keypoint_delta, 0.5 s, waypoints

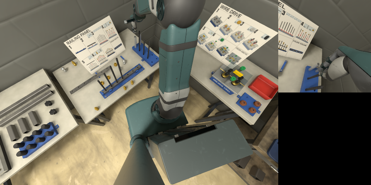R -32 517 676, 1 100 1, -27 0 96, 0, tips 13 39 123, 23 46 124, 5 50 125. Base. Camera 814, 0 93 36, 100 0 0

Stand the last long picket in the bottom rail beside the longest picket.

R510502514511500459489500541t502478501i503529502m501525500 B499500500
